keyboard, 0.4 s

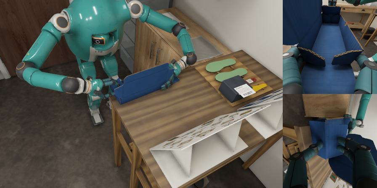R -82 790 728, 76 51 40, 41 -86 31, 34, tips 0 -26 146, 12 25 147, -12 25 147. L 148 833 860, -82 31 -48, -51 0 86, 109, tips 0 63 146, 12 -64 147, -12 -62 147. Base. Camera 1716, 5 74 67, 100 -7 0

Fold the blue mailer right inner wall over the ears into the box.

R> d9 f4 w1 k9 e1 j14 index 0 -1 -1 L> x19 thumb 0 5 -1 index 0 -4 -1 middle 0 -4 -1
